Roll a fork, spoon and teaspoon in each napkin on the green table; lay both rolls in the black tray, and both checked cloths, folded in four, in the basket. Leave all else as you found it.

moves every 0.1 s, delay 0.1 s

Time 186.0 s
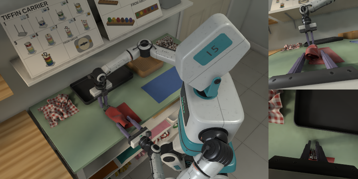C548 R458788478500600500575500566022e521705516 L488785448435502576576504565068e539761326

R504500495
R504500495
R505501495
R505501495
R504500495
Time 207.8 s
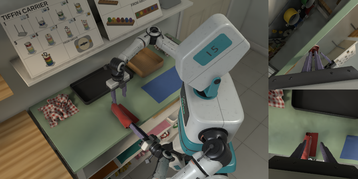C548 R484764471501600500575499566062e532692528 L502783439435500576439440448011e527747324

L500500500491500511500
L500500500490499512500
L501500500489499512500
L501500500489500513500
L500500500489500513500e503502498
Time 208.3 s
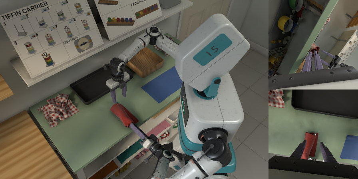C548 R484764471501600500575499566062e532692528 L502783439435500576454420461011e526746325

L499499500489500513500
L500499500489500513500
L501500501489500513500
L500500501490500512500
L500500500490500513500
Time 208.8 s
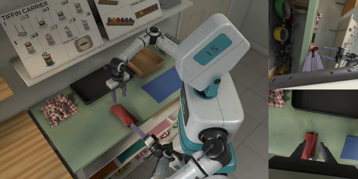C548 R484764471501600500575499566062e532692528 L502783439435500576476405480011e525746325

L500499500489500513500
L500499500489499513500
L500500500490499513500
L500500500490500513500
L500499501489500513500
